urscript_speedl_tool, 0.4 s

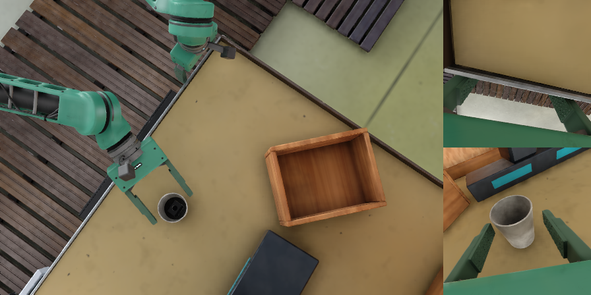R -92 989 25, 58 37 -73, -79 0 -62, 82. L -45 1092 374, 0 100 0, -57 0 -82, 104. Camera 2065, 1 99 15, 100 -1 0

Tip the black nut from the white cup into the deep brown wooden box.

speedl(in_tool([-0.004, 0.000, 0.040, 0.00, 0.00, 0.00]), a=5) # right
rq_move(142) # right
speedl(in_tool([0.000, 0.000, 0.000, 0.00, 0.00, 0.00]), a=5) # left
rq_move(0) # left
